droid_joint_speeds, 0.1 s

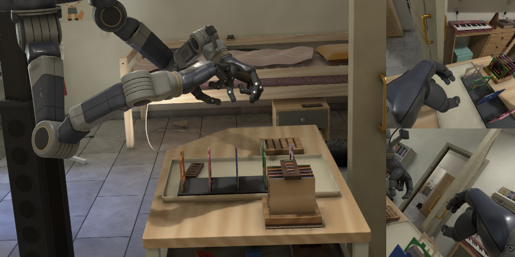R joints 50 37 -33 85 96 -68 -61, 576 -212 1111, 49 59 -64, 41 49 77, 36, tips 15 21 124, 23 72 125, 6 72 125, -10 41 66, -22 39 60. L joints 32 50 -67 99 31 -64 77, 568 12 1044, 14 -64 -76, -97 -22 1, 36, tips 15 -21 124, 24 -72 125, 6 -72 125, -10 -40 66, -21 -39 60. Torso joints 641. Base. Camera 1021 -1679 1446, -32 91 -27, 95 32 -6

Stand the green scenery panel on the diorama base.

[0.00, 0.00, 0.00, 0.00, 0.00, 0.00, 0.00, 0.62, 0.000, 0.000, 0.000, 0.000, 0.000, 0.000, 0.000, 0.000, 0.000, 0.000, 0.000, 0.000, 0.000, 0.000, 0.000, -0.70, -0.08, 0.10, -0.64, -0.63, 0.55, 0.59, 0.63, 0.000, 0.000, 0.000, 0.000, 0.000, 0.000, 0.000, 0.000, 0.000, 0.000, 0.000, 0.000, 0.000, 0.000, 0.000, -0.001, 0.000, 0.000, 0.00]
